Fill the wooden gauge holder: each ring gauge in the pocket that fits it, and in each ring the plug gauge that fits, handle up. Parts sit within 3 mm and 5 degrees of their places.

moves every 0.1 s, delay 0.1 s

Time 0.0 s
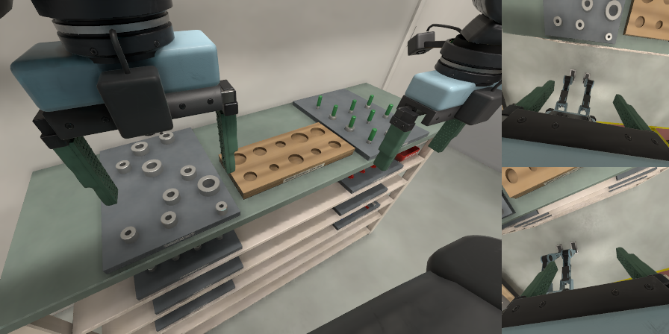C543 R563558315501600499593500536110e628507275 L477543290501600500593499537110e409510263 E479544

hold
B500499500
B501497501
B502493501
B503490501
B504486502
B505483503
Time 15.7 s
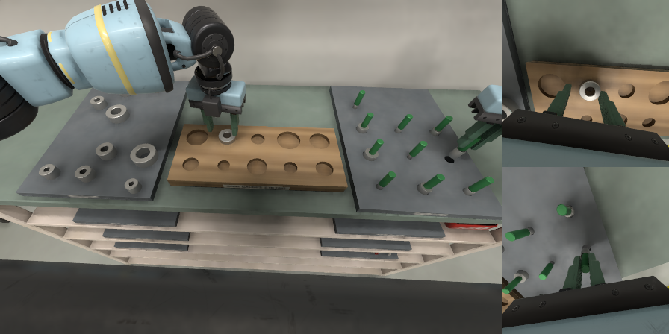C556 R617592326500600500597500475014e634555253 L479597345500600501598500481051e414541304 E503556

R489481501 L480495507
R494492501 L490499504
hold
hold
hold
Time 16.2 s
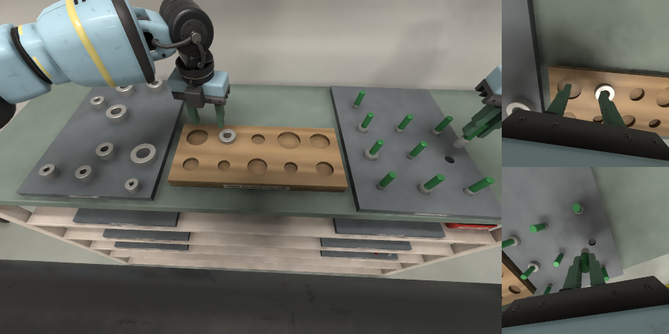C556 R614585327500600500597500476014e633554256 L472595347500600501598500483051e409540303 E503556

R496494500e501491501 L496500501500499500497
R489489501500499500500e500487503 L491499503
R473488503500498500500e496488510 L482498506501498500500
R457492505500497500500e492492515 L475499509501498500500
R448496506500496500500e488491521 L467499512500496500500
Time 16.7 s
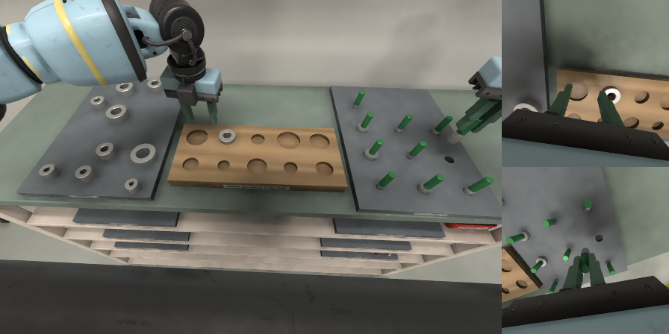C556 R606581327500600500598500478014e633549258 L466595349500600502599500485048e406539302 E503556

R445499507500495500500e485494523 L463497514500495500500
R444501507500494501500e483494524 L461498514500494500500
R444501507500494501500e480493526 L461498514501494500500
R445500506501494500500e477495527 L461498514501493500500
R444500506501493500500e473498528 L461497514501493500500
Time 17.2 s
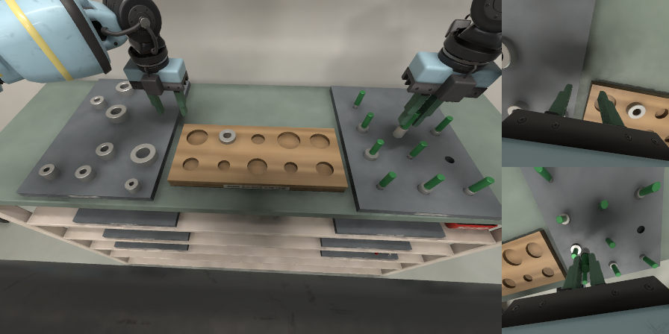C556 R577581331500600500599500487014e624545271 L446594356500600503600500495048e396539298 E503556

R444500506500493501500e472490527 L461497514500493500500
R445500507500493501500e469490527 L461498514500493501500
R445500506500493500500e466496526 L461498513501492501500
R444500506501493500500e462499525 L461497514501492500500
R444501506501493500500e460498523 L461498514501493500500
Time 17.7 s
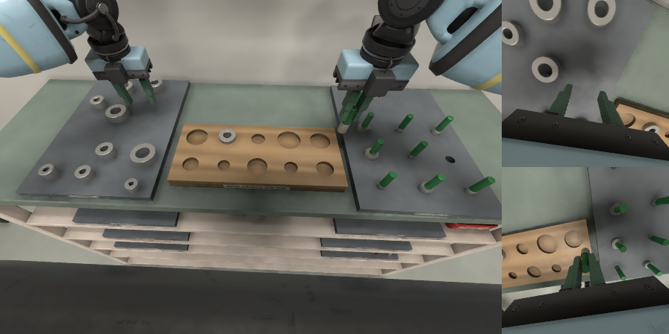C556 R547581334500600501600500501014e608542286 L425592363500600503600500509048e390539294 E503556

R445501506500493500500 L461498514501493500500
R445501506500493500500 L461498514501493500500
R444500506501493500500 L461497514501493500500
R444501506501493501500 L462498514500494501500
R445501506501494501500 L463498513500495501500
